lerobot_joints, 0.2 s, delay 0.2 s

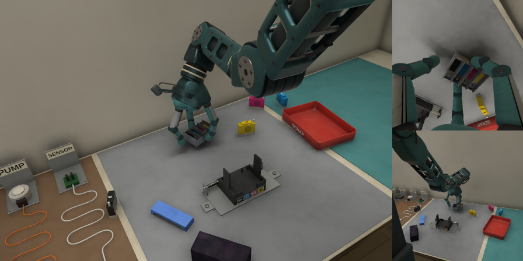R joints 4 30 60 38 -103 73, 518 33 39, 0 -1 -100, 29 -96 1, 61, tips 0 -45 153, 31 18 156, -31 18 156. Torso joints 756. Base. Camera -112 287 541, 75 -31 -59, -43 -90 -7
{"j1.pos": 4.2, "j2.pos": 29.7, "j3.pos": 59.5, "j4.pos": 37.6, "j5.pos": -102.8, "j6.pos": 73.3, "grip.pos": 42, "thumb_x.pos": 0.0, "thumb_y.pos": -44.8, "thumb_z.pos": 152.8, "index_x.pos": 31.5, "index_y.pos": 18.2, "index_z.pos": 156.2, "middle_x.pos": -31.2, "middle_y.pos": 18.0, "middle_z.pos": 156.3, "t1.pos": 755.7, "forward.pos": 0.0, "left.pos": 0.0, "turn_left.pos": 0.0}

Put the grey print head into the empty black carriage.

{"j1.pos": 4.2, "j2.pos": 29.2, "j3.pos": 65.0, "j4.pos": 38.5, "j5.pos": -106.9, "j6.pos": 76.5, "grip.pos": 32, "thumb_x.pos": 0.0, "thumb_y.pos": -44.2, "thumb_z.pos": 152.1, "index_x.pos": 9.8, "index_y.pos": 6.4, "index_z.pos": 149.4, "middle_x.pos": -10.0, "middle_y.pos": 5.5, "middle_z.pos": 149.5, "t1.pos": 755.8, "forward.pos": -0.2, "left.pos": 0.0, "turn_left.pos": 0.0}
